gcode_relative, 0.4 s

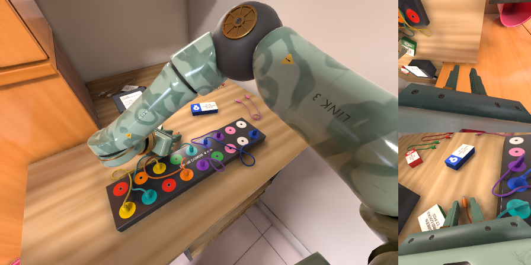R 572 -63 15, 49 -62 -61, -79 -62 -1, 26. L 452 273 169, 50 -1 -87, 0 100 0, 26. Base. Head -20 47. Camera 232 -27 382, 64 -24 -73, -34 -94 0

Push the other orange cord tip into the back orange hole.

T1 G91 G1 X-0.9 Y-0.3 Z-1.0 A0.4 B-0.2 C0.0 S0.0
